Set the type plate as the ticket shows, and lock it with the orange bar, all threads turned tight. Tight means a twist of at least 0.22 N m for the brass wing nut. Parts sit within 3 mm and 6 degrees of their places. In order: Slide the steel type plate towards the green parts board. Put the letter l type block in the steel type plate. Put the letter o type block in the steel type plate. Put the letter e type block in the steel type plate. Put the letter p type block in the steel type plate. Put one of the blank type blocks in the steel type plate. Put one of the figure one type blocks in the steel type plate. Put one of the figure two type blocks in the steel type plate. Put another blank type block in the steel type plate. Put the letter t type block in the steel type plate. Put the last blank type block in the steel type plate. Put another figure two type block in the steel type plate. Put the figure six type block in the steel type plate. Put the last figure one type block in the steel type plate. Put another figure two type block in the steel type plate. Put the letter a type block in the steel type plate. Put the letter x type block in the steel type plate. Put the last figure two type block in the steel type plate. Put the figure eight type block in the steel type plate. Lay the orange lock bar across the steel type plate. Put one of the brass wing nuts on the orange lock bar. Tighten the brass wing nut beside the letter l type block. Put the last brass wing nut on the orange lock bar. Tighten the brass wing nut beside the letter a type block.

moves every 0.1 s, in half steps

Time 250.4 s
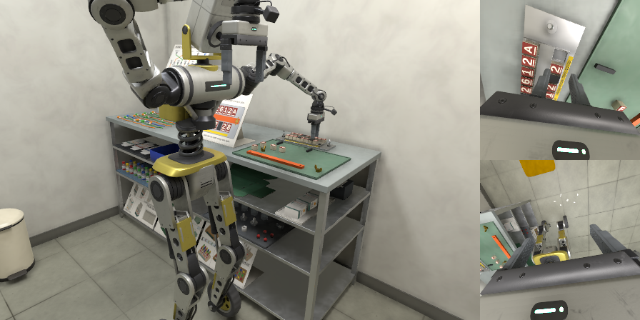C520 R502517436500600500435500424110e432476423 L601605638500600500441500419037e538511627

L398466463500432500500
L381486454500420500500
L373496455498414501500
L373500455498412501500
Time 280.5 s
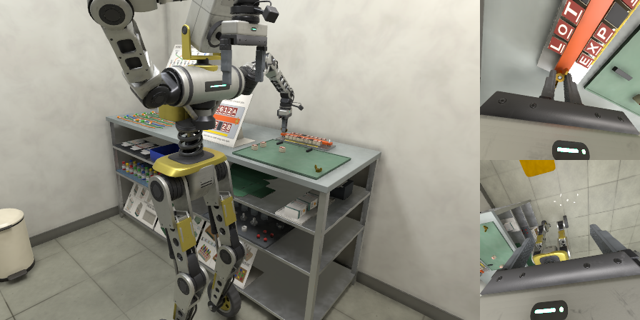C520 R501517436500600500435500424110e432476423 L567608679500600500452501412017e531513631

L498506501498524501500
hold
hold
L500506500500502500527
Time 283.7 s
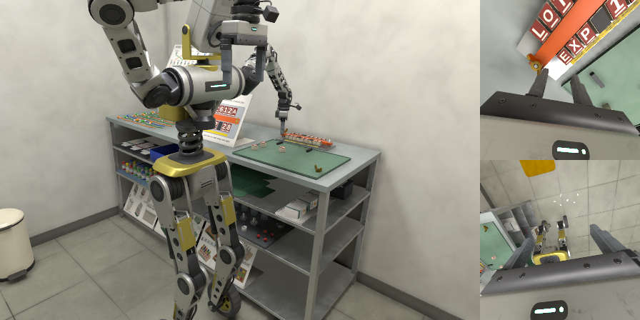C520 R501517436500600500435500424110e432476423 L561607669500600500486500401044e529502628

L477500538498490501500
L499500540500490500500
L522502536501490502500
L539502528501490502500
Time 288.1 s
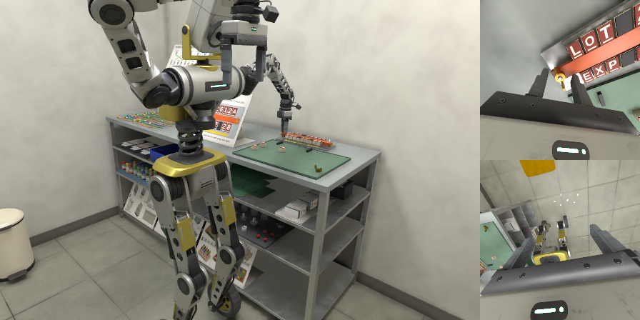C520 R501517436500600500435500424110e432476423 L567609679500600500514500401044e533513630

hold
hold
L500500500500500500465
hold
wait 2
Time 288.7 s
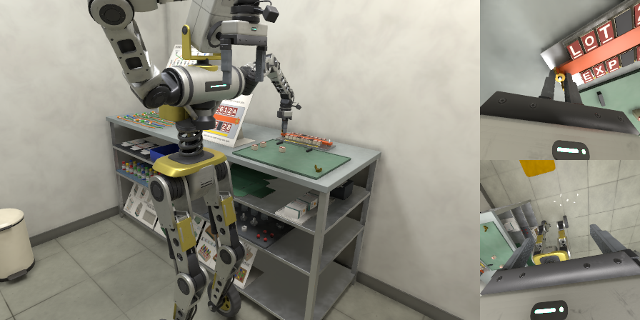C520 R501517436500600500435500424110e432476423 L567609679500600500514500401018e533513630

L500500500500524500500
L500500500500568500500
L500498500500598500500
L501498502500608500500
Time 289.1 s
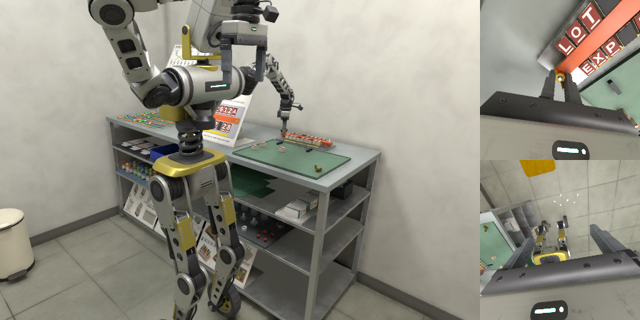C520 R501517436500600500435500424110e432476423 L567609679500600500472500404018e531514631

L500498500500610500500
L501498502500610500500
L500498500500596500500
L501498502500576500500
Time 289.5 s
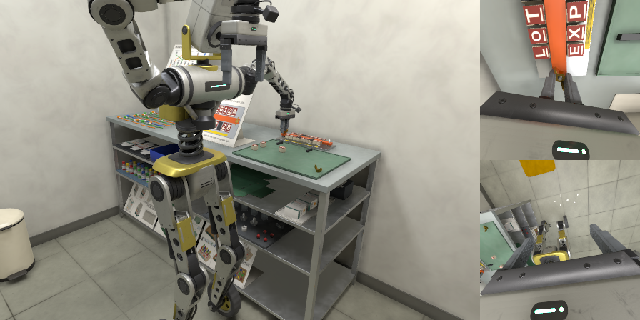C520 R501517436500600500435500424110e432476423 L567609679500600500413500451018e527515633

L500498500500556500500
L501498502500538500500
L501498502500524500500
L501498502500514500500
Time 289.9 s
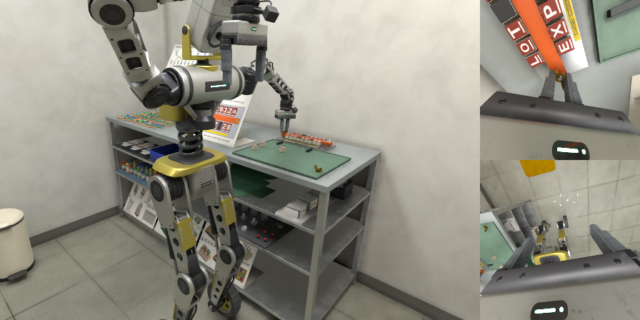C520 R501517436500600500435500424110e432476423 L567609679500600500403500476018e526516633

hold
hold
L500498500500522500500
L501498502500538500500
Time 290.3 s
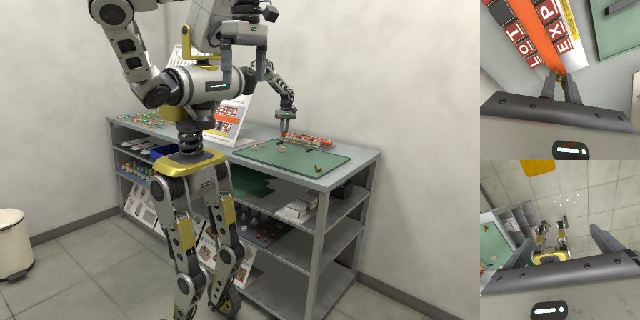C520 R501517436500600500435500424110e432476423 L567609679500600500402500480018e525517633

L501498502500536500500
L501498502502526499500
L501498502502516499500
L501498502500510500500
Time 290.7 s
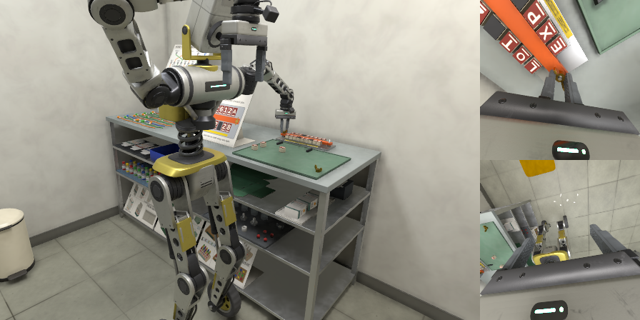C520 R501517436500600500435500424110e432476423 L567609679500600500400500500018e525517633

hold
hold
hold
L501498502500504500518
hold
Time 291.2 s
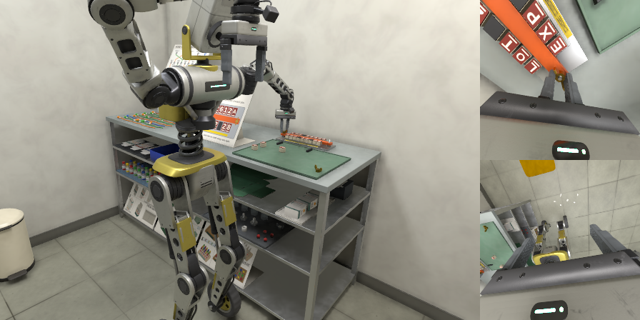C520 R501517436500600500435500424110e432476423 L567609679500600500400500500033e525517633

L502500499500502500500
hold
L499498498
L499478498500502500500
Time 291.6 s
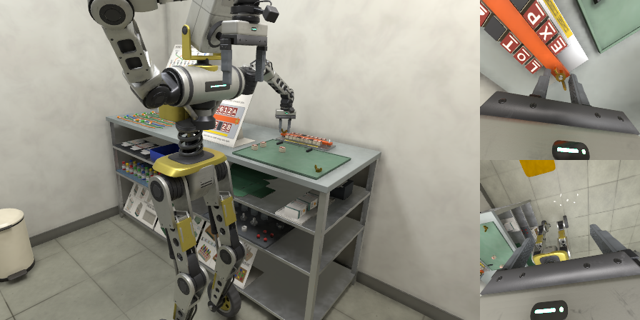C520 R501517436500600500435500424110e432476423 L567609679500600500400500501036e525517633

L499456496
L503444469500498500497
L509448433499494498497
L515464399499488498500
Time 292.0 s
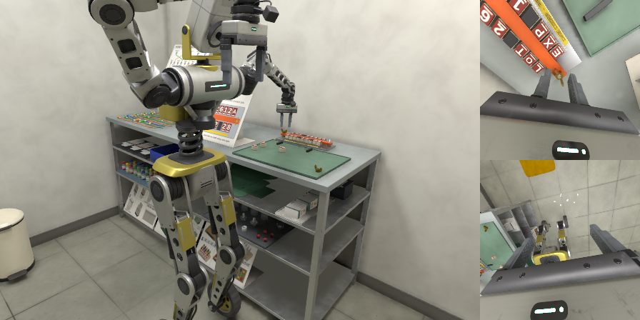C520 R501517436500600500435500424110e432476423 L568598672500600500400500500033e521506632

L517484377500482500500
L518496365498480501500
L518500365498478501500
L516500367497476500500
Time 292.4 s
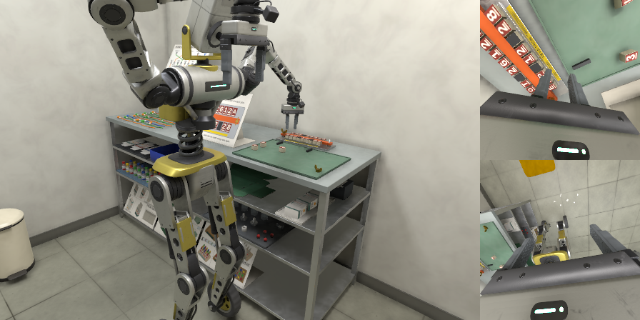C520 R501517436500600500435500424110e432476423 L572596645500600501401500486033e523491625

L516502367499476498500e533460465
L518502365500476500500
L518500365498474501500
L518500365497474500500
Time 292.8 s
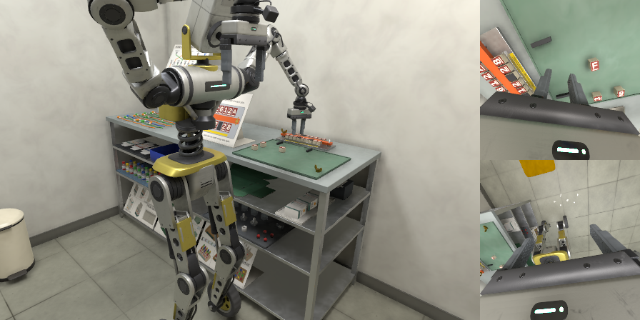C520 R501517436500600500435500424110e432476423 L575596616500600501405500468033e533483616

L519500367499474498500
L517500368499474498500
L519498367497474500500
L519498367498476501500
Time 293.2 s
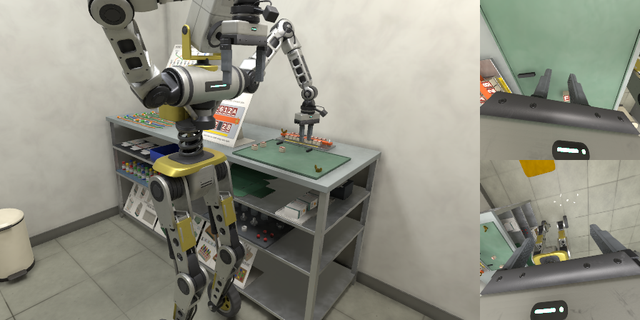C520 R501517436500600500435500424110e432476423 L579596587500600500413500452033e546478601

L518500365500476500500e557500428
L518504365499478498500e553516451
L519506370499480498500e549536472
L518518391499482498500e551544470
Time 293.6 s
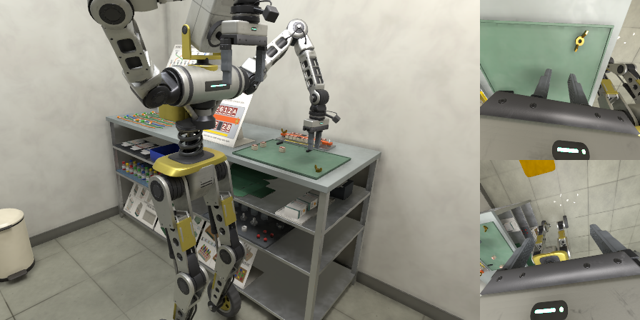C520 R501517436500600500435500424110e432476423 L581597562500600501420500440033e558481589

L518534415499484498500e551546465
L512542446497490500500e542544473
L507540474e529536481
L505530493499498498500e518522487
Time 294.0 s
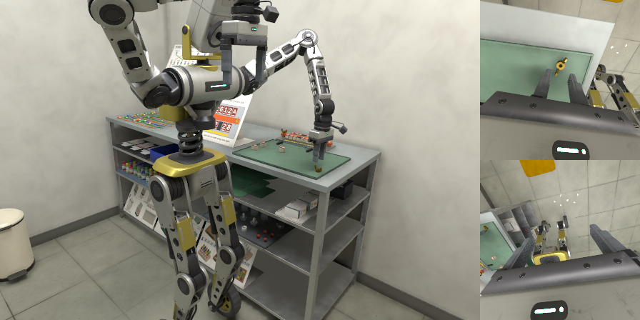C520 R501517436500600500435500424110e432476423 L583605545499600500426500433033e567490582

L504518499
hold
hold
L501500502
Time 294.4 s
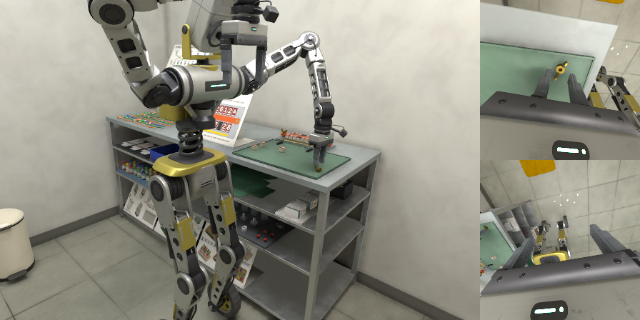C520 R501517436500600500435500424110e432476423 L584608545500600500426500433033e569492581

hold
hold
hold
L502516499
L502530496
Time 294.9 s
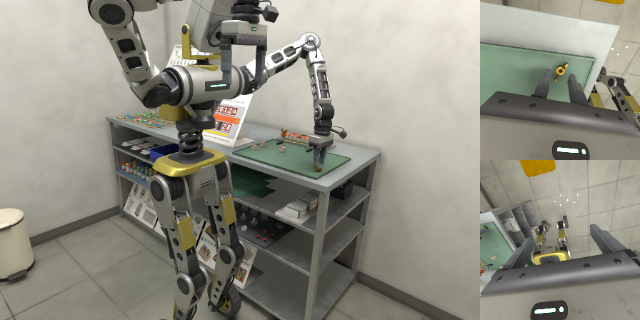C520 R501517436500600500435500424110e432476423 L584610545500600500426500433033e569492580

L500534497
L500528497e512524495
L500518500e508522509
L501508502500498500476e503514513
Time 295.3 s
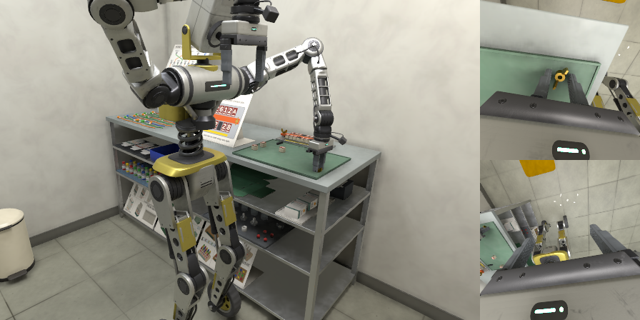C520 R501517436500600500435500424110e432476423 L584615545500600500426500433033e572497579

L500502500
hold
hold
L500498500
L500480500
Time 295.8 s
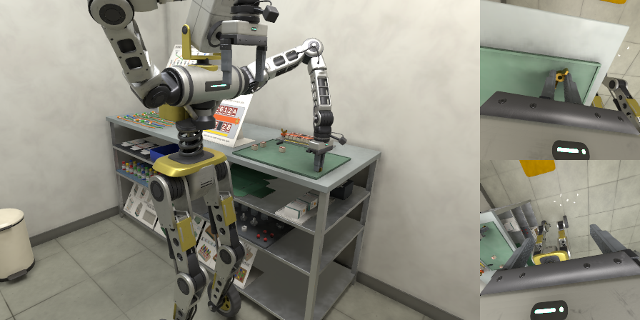C520 R501517436500600500435500424110e432476423 L584615545500600500427500432017e572498579

L501456502
L503432510500496500500
L511418525500490500500
L522426557500484500500
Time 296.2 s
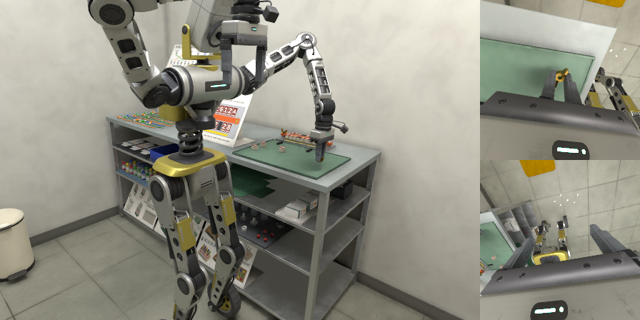C520 R501517436500600500435500424110e432476423 L585602547501600500429500430017e565491589

L535448588501478502500
L544474609501472502500
L548492616501470502500
L548500619502468499500
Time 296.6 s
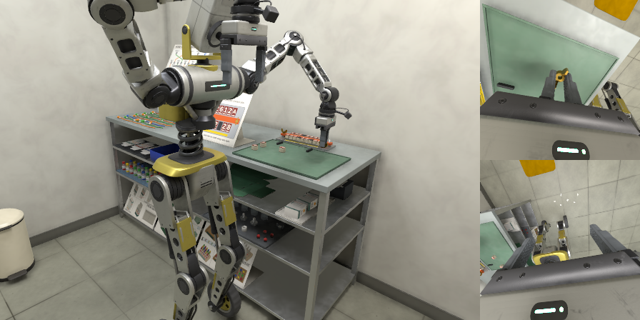C520 R501517436500600500435500424110e432476423 L594594568500600499443499418017e555490604

L548500619502468499500
L549500618503468500500
L549502618503468500500
L548502619500468500500
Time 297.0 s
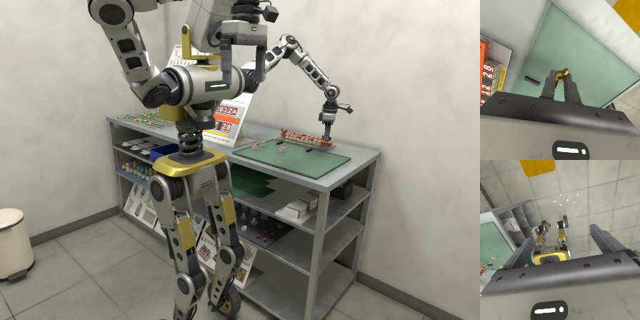C520 R501517436500600500435500424110e432476423 L603595590500600500462500408017e551494611

L548500619500468500500
L548500616502470499500
L547500612502472499500
L541502602502478499500
